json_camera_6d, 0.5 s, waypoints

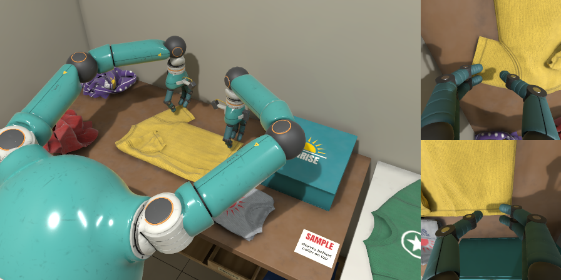R 75 -1 1255, -1 75 66, 48 -58 66, 29, tips 0 -23 145, 12 23 146, -12 22 146. L -118 -127 1393, -1 75 66, -67 48 -56, 30, tips 0 24 145, 12 -22 146, -12 -23 146. Base. Camera 897, 0 -74 -68
{"right": {"position": [0.075, -0.001, 1.255], "rotation": [-0.876, -0.328, 0.353, 0.481, -0.577, 0.660], "gripper": 0.029, "thumb": [0.000, -0.023, 0.145], "index": [0.012, 0.023, 0.146], "middle": [-0.012, 0.022, 0.146]}, "left": {"position": [-0.118, -0.127, 1.393], "rotation": [0.743, 0.450, -0.495, -0.669, 0.483, -0.565], "gripper": 0.030, "thumb": [0.000, 0.024, 0.145], "index": [0.012, -0.022, 0.146], "middle": [-0.012, -0.023, 0.146]}, "base": [0.000, 0.000, 0.000]}

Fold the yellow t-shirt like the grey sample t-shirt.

{"right": {"position": [0.085, -0.007, 1.271], "rotation": [-0.877, -0.326, 0.354, 0.481, -0.590, 0.648], "gripper": 0.029, "thumb": [0.000, -0.024, 0.145], "index": [0.012, 0.023, 0.146], "middle": [-0.012, 0.023, 0.147]}, "left": {"position": [-0.106, -0.132, 1.410], "rotation": [0.716, 0.468, -0.518, -0.699, 0.477, -0.533], "gripper": 0.029, "thumb": [0.000, 0.024, 0.145], "index": [0.012, -0.022, 0.146], "middle": [-0.012, -0.023, 0.146]}, "base": [0.000, 0.000, 0.000]}
